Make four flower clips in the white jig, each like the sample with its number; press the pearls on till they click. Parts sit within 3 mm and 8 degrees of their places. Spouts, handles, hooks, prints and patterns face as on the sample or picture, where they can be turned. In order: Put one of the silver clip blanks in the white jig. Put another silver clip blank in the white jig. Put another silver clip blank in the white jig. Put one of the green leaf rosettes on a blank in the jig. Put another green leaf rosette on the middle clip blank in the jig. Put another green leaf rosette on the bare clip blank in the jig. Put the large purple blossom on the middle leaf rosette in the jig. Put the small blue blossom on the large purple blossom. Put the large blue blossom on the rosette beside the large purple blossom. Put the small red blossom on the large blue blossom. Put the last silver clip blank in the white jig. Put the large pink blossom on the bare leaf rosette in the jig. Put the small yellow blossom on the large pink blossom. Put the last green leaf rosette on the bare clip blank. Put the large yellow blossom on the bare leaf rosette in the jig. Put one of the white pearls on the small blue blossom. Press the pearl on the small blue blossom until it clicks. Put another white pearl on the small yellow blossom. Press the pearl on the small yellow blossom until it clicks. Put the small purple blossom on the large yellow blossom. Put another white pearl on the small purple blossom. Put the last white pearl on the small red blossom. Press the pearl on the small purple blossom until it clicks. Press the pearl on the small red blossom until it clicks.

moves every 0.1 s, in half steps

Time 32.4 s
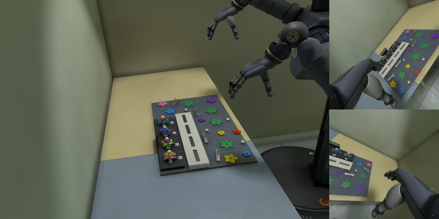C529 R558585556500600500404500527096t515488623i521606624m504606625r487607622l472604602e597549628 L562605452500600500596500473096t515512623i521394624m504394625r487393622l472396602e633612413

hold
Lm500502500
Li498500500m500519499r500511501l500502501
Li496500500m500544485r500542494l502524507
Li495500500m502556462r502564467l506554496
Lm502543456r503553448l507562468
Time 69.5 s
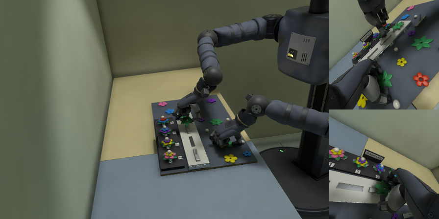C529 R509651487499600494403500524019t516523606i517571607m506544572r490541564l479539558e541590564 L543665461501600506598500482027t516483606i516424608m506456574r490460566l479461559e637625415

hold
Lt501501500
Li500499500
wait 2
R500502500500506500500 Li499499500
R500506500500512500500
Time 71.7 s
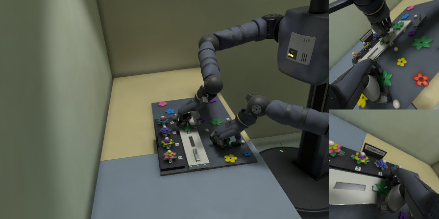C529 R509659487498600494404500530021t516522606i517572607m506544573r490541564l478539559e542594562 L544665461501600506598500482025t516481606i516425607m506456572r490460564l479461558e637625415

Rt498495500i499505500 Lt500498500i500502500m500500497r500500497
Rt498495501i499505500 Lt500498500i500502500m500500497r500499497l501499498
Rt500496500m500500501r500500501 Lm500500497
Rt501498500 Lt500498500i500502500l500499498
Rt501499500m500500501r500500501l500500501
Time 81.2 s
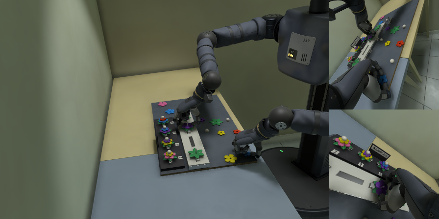C529 R509657489500600500400500508018t517523607i517569608m506544567r490541560l479540554e541591566 L560665445500600500582500443012t517473606i517434607m506457575r490460566l479461560e654619407

Rt499496501i499504500
Rt499495500i499505500 Lt500498500
Rt499498500i499505500m500500503r500500502l500500502 Lt499500500i499500500
Rt500499499i500503499m500500505 Lt500500499i500502499m500500498r500500499l500500499
R500498500m500500505 L500500500t500499499i500503499m500500497r500500497l500500497
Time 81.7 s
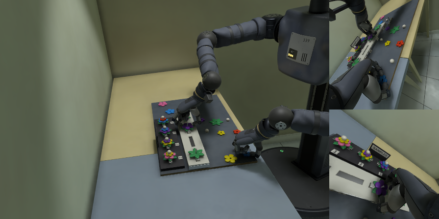C529 R509657489500600500400500508026t516518607i516575608m506543571r491541562l479540556e541591566 L560665445500600500582500443010t517472606i518436607m506457574r490460566l479461559e654619407

R500492500m500500504r499500502l500500502 L499494502m500500497l501500497
R500486500 L495486504500498500500t500497499i500504499m500500497r500500497
R500476504500502500500r500500502l500500502 L483480513499494502500m500500497r500500497l501499497
R495470513500504500500r500500502 L470480524499490502500t500497499m500500497r500500497
R487474530500506500500 L457480538500488500500i501504499m500500497r500500497e452500511
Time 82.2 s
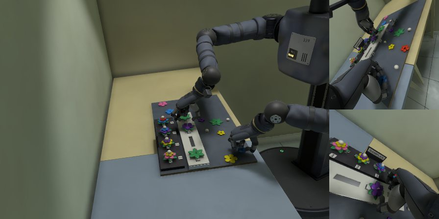C529 R508652491500600500401500510026t516518607i516575607m506543574r490541565l478540558e540589568 L555661449500600500585500447008t517470606i518437607m506456569r490460561l479460555e650619408

R483482545501508498500r500499501l500499501 L447478548500488500500m500500497r500500497l500500498
R476490560501510498500r500499501 L435476555500488500500t500498499m500500497r500499498l500499498
R473496570500512500500 L428478560500486500500t500499499i500503499m500499499l500499499
R472504576500512500500 L426478563500486500500t500500499m500500501r499499501l500500501
R470510580500512500500 L426478563499486502500i500502499m500500502l500501502
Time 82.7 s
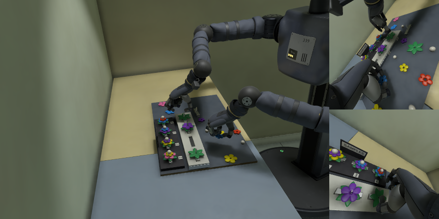C529 R501650509500600500402500520026t516518607i516575607m506543574r490540566l478539559e539587581 L536655465501600500591499458009t517470606i518437608m506456567r490459559l479459554e629620416

R470514580500512500500 L426480563499486502500t500501500m500500503r500500503l500501503
R471516578500512500500 L426482563500486500500m500500503
R473518574500512500500 L426484563499486502500t500499500r500500502
R474520568500510500500 L428486560499486502500t500498499i500503499m500500501
R479520555500508500500 L439490553499486502500m500500499r500500499l500500499
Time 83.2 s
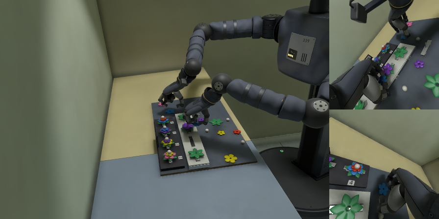C529 R493655529500600499405500531026t516518607i516575607m506543574r490540566l478539559e540588597 L516651482501600500596499471009t517470606i518437608m506456570r490459562l479460556e608618433

R485520542500508500500 L450494542501488503500t500498499
R491518527502508501500 L467500529502490501500
R494514515 L479504516500492500500t500499500
R497506505500502500500 L492504507t500500499i500502499m500500501r500500501l501500501
hold
